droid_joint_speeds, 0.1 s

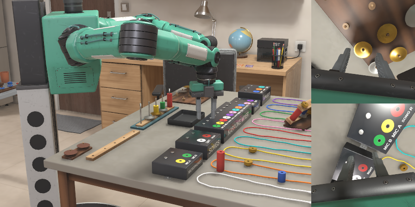R joints 110 64 -121 115 -87 75 -42, 496 -334 105, 0 0 -100, 100 1 0, 40. L joints 90 42 -103 86 91 -78 54, 647 281 59, 0 0 -100, -19 98 0, 56. Torso joints 584. Base. Camera 156 -1776 569, 11 96 -27, 99 -12 -2

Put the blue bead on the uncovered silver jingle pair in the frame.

[-0.08, 0.20, 0.05, -0.51, 0.04, 0.06, -0.69, 0.64, 0.00, 0.00, 0.00, 0.00, 0.00, 0.00, 0.00, 0.49, 0.000, 0.000, 0.000, 0.00]
